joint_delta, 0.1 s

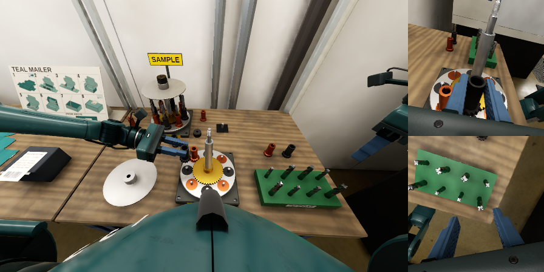R joints 139 85 -118 124 -75 105 9, 321 -368 234, 0 0 -100, 51 -86 0, 50. L joints 112 54 -143 117 -159 -36 49, 371 79 152, -3 -96 -28, -100 3 0, 25. Torso joints 407. Base. Camera 109 4 486, 69 3 -72, 4 -100 0

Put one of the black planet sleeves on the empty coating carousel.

R501501500501500501500500 L413457525411489380454475 B500500500
